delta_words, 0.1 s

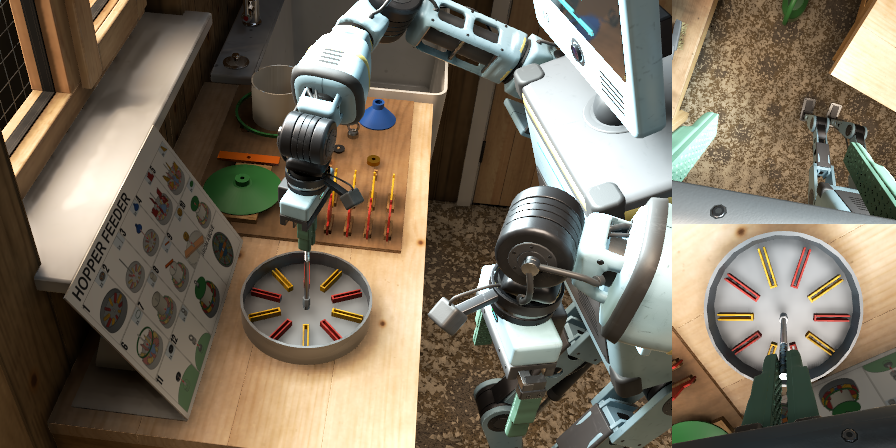R -16 899 958, 0 100 0, -37 0 -93, 7. L 200 685 522, 0 100 0, -15 0 99, 110. Base. Camera 1082, 2 67 74, 100 -4 0

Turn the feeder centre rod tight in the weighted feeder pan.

R right 1 near 1 cw 25 close 6 L right 0 B500500500
